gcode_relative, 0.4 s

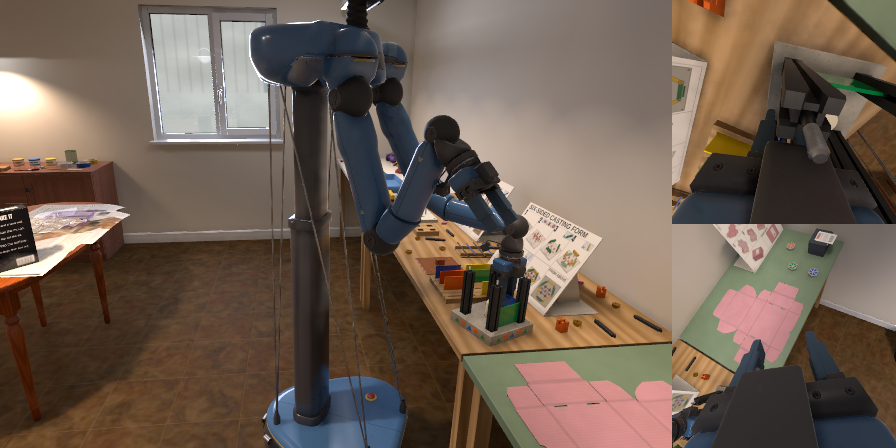R 463 -436 1257, 61 -35 -71, -50 -87 0, 60. L 528 -3 892, 0 0 -100, -71 -71 0, 26. Base. Camera 413 -1328 1523, -30 90 -31, 95 32 1

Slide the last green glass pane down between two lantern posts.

T2 G91 G1 X0.1 Y-0.1 Z13.9
